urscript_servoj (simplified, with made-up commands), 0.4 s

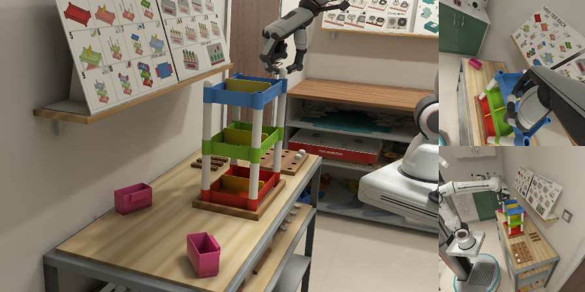R joints -30 -16 111 9 66 -65, 396 313 411, 1 2 -100, 38 93 2, 8, tips 24 47 154, 25 89 156, 9 64 89, -14 61 79, -31 59 72. Torso joints 520. Base. Camera -497 1471 667, 66 -68 -31, -71 -71 3
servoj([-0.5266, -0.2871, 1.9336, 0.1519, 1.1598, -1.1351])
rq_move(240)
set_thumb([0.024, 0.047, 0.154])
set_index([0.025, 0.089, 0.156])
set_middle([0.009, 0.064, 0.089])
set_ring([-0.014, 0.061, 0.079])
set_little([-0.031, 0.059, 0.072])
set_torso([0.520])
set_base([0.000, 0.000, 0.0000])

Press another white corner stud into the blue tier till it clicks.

servoj([-0.7485, -0.1839, 1.8467, 0.0862, 1.0177, -0.8555])
rq_move(255)
set_thumb([0.027, 0.067, 0.145])
set_index([0.028, 0.070, 0.147])
set_ring([-0.015, 0.060, 0.080])
set_little([-0.030, 0.059, 0.073])
set_base([0.000, 0.000, 0.0001])
